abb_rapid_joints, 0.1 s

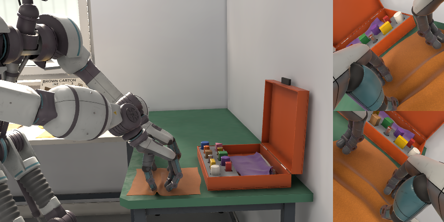R joints 99 43 -102 112 41 -48 52, 649 -43 21, -2 -2 -100, 81 58 -3, 25, tips 22 35 153, 30 80 154, 6 81 154. L joints 47 36 -50 126 5 -98 69, 582 111 25, 2 1 -100, -96 -26 -2, 38, tips 22 -28 154, 30 -86 154, 6 -86 154. Torso joints 468. Camera 1138 -1028 461, -41 89 -18, 91 41 -4
T_ROB_R: MoveAbsJ [98.6,43.5,-102.4,112.5,41.4,-48.0,52.2], vmax, fine, tool0;
T_ROB_R: g_MoveTo 25.2;
T_ROB_R: Set_thumb [21.7,34.9,152.9];
T_ROB_R: Set_index [29.9,80.0,154.1];
T_ROB_R: Set_middle [5.9,81.0,154.3];
T_ROB_L: MoveAbsJ [47.4,35.6,-49.6,126.3,5.2,-97.6,69.2], vmax, fine, tool0;
T_ROB_L: g_MoveTo 37.7;
T_ROB_L: Set_thumb [21.6,-27.8,153.7];
T_ROB_L: Set_index [29.8,-85.7,154.2];
T_ROB_L: Set_middle [6.0,-86.0,154.3];
Set_torso [467.8];

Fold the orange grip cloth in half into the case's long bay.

T_ROB_R: MoveAbsJ [99.9,42.2,-103.0,110.9,45.8,-49.3,50.0], vmax, fine, tool0;
T_ROB_R: g_MoveTo 31.7;
T_ROB_R: Set_thumb [21.7,30.9,152.9];
T_ROB_R: Set_index [29.9,86.0,154.1];
T_ROB_R: Set_middle [5.9,86.0,154.3];
T_ROB_L: MoveAbsJ [47.9,35.5,-49.1,126.6,5.7,-98.2,68.8], vmax, fine, tool0;
T_ROB_L: g_MoveTo 37.0;
T_ROB_L: Set_thumb [21.3,-28.8,153.7];
T_ROB_L: Set_index [29.8,-85.8,154.2];
T_ROB_L: Set_middle [6.1,-86.1,154.3];
